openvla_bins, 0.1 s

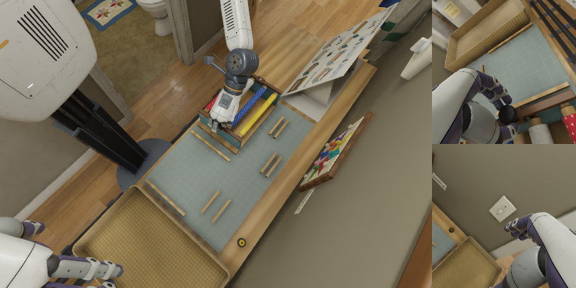R -174 129 256, 2 37 93, 90 41 -18, 96, tips 15 -12 123, 21 106 124, 4 106 125, -13 107 122, -28 104 102. L 12 -78 746, 2 36 93, 50 -81 31, 28, tips 16 -26 124, 24 -69 125, 5 -68 126, -10 -43 56, -22 -42 51. Base. Camera 802, -2 -37 -93

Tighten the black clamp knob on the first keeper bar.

128 128 128 128 128 128 255 128 128 128 128 128 128 128 128 128 128 128 128 128 128 128 128 128 128 128 128 127 117 128 129 128 128 127 128 128 128 128 128 128 129 128 128 129 128 128 128
